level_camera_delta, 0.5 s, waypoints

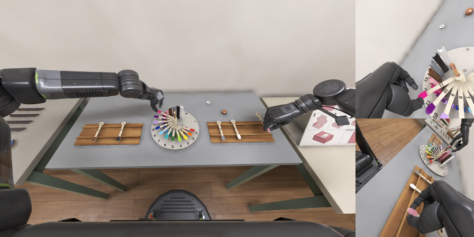R 418 455 311, 0 100 0, -100 0 -1, 3, tips 15 33 124, 16 59 125, 7 44 64, -10 42 57, -21 38 54. L -98 425 418, 0 100 0, -45 0 -89, 9, tips 15 -30 125, 15 -64 125, 6 -44 74, -10 -40 66, -21 -39 59. Base. Head 0 49. Camera 1388, 0 77 63, 100 0 0

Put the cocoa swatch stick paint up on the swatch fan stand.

R401417525499573499497t502512496i501489496m500500500r500500500l501500500 L403503461500435500500t500500500i500500500m500500500r500500500l500500499 B500500500 E500499
